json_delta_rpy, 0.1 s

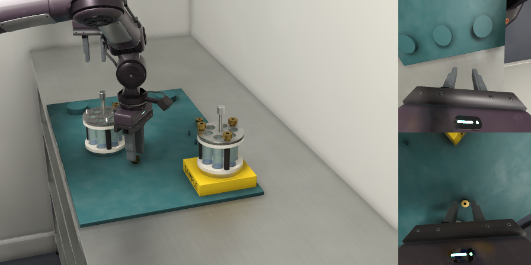R 457 -107 39, -1 0 -100, -65 -76 1, 32. L 449 332 132, 0 0 -100, -96 29 0, 35. Base. Camera 173 -1420 748, 29 85 -44, 95 -32 0

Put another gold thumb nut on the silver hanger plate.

{"right": {"position": {"x": -0.4, "y": 0.7, "z": -4.4}}}
